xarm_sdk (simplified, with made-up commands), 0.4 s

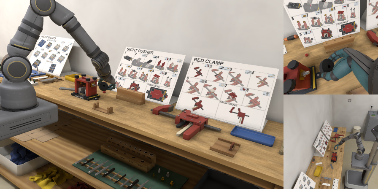R 468 -86 91, 18 72 -67, 76 -53 -37, 40, tips 12 13 104, 20 65 105, 6 65 105. Base. Camera -444 -924 422, 80 53 -28, 57 -82 7
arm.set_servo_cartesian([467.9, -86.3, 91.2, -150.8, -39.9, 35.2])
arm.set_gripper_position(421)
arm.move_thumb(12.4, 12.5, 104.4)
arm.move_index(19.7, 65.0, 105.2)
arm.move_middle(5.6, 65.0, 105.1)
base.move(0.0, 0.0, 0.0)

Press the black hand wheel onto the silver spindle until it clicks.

arm.set_servo_cartesian([470.3, -74.7, 87.8, -130.8, -52.6, 26.7])
arm.set_gripper_position(263)
arm.move_thumb(13.8, 32.1, 100.4)
arm.move_index(18.7, 54.5, 103.5)
arm.move_middle(5.3, 55.4, 102.5)
